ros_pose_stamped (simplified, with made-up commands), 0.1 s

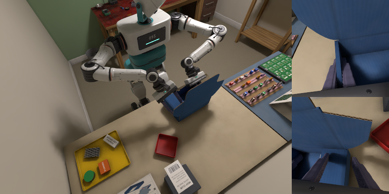R 571 -92 90, 51 30 -81, 4 -95 -32, 67. L 567 127 20, 78 4 -62, 4 -100 -2, 10. Base. Camera 906 -395 824, -56 21 -80, 47 87 -10
right_pose: {position: {x: 0.5706, y: -0.0924, z: 0.0895}, orientation: {x: -0.951, y: 0.022, z: -0.263, w: 0.164}}
right_gripper: {position: 0.0672}
left_pose: {position: {x: 0.5670, y: 0.1270, z: 0.0197}, orientation: {x: -0.901, y: -0.014, z: -0.433, w: 0.017}}
left_gripper: {position: 0.0096}
base: {forward: 0.0000, left: 0.0000, turn_left: 0.000}

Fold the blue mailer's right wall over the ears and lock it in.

right_pose: {position: {x: 0.5729, y: -0.0879, z: 0.0740}, orientation: {x: -0.938, y: 0.023, z: -0.318, w: 0.137}}
right_gripper: {position: 0.0462}
left_pose: {position: {x: 0.5696, y: 0.1271, z: 0.0084}, orientation: {x: -0.897, y: -0.013, z: -0.440, w: 0.026}}
left_gripper: {position: 0.0085}
